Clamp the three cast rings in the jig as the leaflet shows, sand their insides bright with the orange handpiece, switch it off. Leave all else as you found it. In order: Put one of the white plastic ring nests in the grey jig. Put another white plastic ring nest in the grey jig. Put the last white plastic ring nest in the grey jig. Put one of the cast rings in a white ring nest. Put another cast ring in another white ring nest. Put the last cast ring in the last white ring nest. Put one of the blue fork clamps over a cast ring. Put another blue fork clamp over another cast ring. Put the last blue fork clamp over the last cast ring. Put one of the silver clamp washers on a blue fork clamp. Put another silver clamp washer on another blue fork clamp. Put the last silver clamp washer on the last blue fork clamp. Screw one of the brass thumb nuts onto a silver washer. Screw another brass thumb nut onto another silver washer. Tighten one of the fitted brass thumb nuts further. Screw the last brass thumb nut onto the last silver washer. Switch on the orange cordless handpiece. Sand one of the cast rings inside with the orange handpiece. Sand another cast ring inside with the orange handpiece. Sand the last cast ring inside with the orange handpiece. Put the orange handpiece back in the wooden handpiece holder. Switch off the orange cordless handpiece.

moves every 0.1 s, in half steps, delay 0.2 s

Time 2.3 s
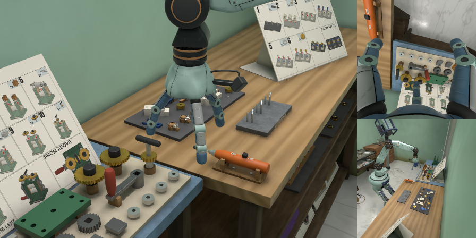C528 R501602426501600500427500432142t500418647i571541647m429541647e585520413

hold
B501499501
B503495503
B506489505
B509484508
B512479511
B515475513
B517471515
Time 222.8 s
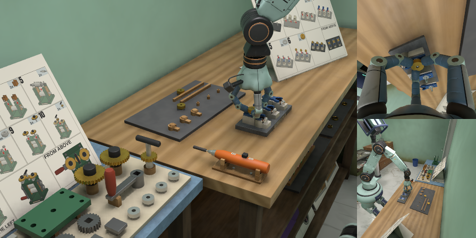C528 R546634514504599511490490599019t500484630i517509632m484507632e600506499

R498498504500484498500t500506497i487497493m514496490
R498498504500488498500t500505498i489497494m513497491
Rt500504498i490497494m512498491
Ri491497495m512498492
Rt500504499
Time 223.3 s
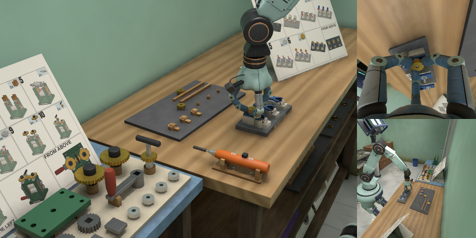C528 R546634514504599511483490598020t500483631i517510632m484506632e600506499

R500500500500500500500m512499492
hold
hold
hold
R500500500500500500500
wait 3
Rt500502499m511497493
Rt500501500i496498498m506499497
Rt500499500i500500501m500500501
Rt500498500i502501500m498501500
Rt500497500m498502499
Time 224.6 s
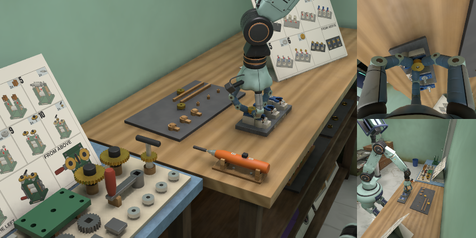C528 R546634514504599511484490598021t500483631i518510633m483508633e600506499

Rt500498500i501501499
hold
Rt500499500
Rt500498501
Rm500501500
Rt500498501
Ri500500501m500501501
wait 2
R500502500500498500500
hold
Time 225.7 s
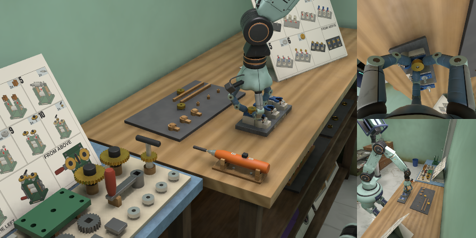C528 R546634514504599511484490598029t500478632i520512633m481511633e600506499

hold
R500500502500498500500
R500500504500488498500
R501498506500474496500t500505501i495497500m505497500
R501498506499450494500
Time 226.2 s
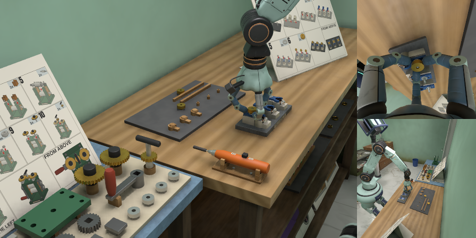C528 R546634514504599511482490598029t500478632i519511633m481511633e600506499

R500500504497434494500t500505500i495497500m505497500
R500500502497454494500t500499499i500500499m505497500
R500500502500482498500t500503497i495497496m504498497
Rt500508494i489493492m510495492
R502502500500500500500t500511494i486492491m511494491
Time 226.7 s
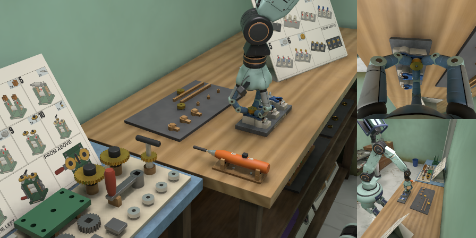C528 R546634515504599511445493584022t500480634i517510634m485508634e600506499

R502500500500504500500t500512494i485491490m513493490
R502498500500526502500t500515491i480488485m518490485
R500500502503548506500t500517489i478486481m521488481
R500500502503556506500t500518487i475485478m523486478
R500498502503558508500t500520486i474485477m523486477
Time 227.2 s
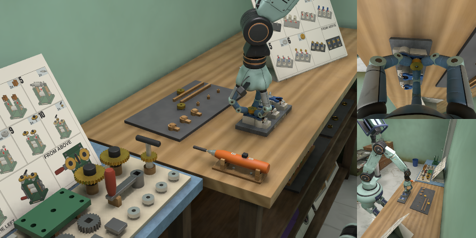C528 R546634515505599511451493587019t500482632i516510632m487508632e600506499

R500498502503560508500t500518488i476486479m521487480
R500498502503560508500t500518487i475486478m522486479
R498498502503560508500t500519487i474485477m523486478
R498498502503554506500
R498498502500534504500
